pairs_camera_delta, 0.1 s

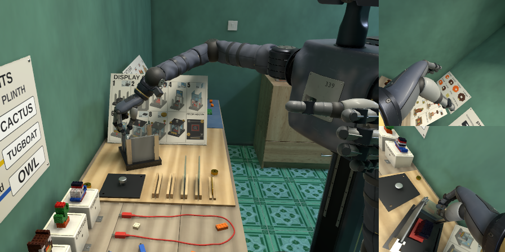R -231 18 1121, -10 92 37, -91 7 -40, 0, tips 15 41 125, 24 54 125, 7 54 125, -10 43 56, -22 42 51. L 151 -15 360, -98 -11 -18, -15 -19 97, 96, tips 15 12 123, 21 -106 124, 4 -106 125, -13 -107 122, -28 -104 102. Base. Camera 608, 3 -92 -40

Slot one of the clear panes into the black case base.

R: position x=+0 y=+10 z=+4 rotation rx=+0.0 ry=+0.0 rz=+0.1 thumb thumb_x=+2 thumb_y=+21 thumb_z=-9 index index_x=-3 index_y=-10 index_z=-4 middle middle_x=-2 middle_y=-10 middle_z=-5 ring ring_x=+0 ring_y=-1 ring_z=+0 little little_x=+0 little_y=+0 little_z=+0 | L: position x=+0 y=+0 z=+0
